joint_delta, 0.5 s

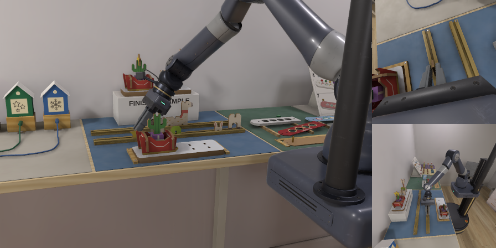R joints -31 57 71 48 42 87, 518 404 41, 0 58 -82, 100 0 0, 11. Torso joints 534. Base. Camera -540 629 371, 90 -32 -28, -33 -94 3

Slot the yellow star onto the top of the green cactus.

R500481506494504513489 B500500500
